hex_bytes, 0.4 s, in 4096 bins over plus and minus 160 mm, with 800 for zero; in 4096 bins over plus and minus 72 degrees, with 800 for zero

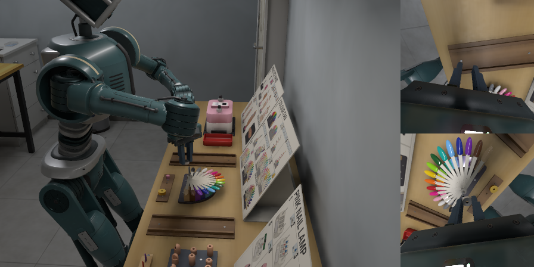R -57 661 1255, 1 100 0, -77 1 -64, 21. L -77 708 1483, 1 100 1, 90 0 -43, 23. Base. Camera 781, 0 41 91, 100 1 0

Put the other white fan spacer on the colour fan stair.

89A7B08377FF7FB800FFF800800800800800800CA8800800800
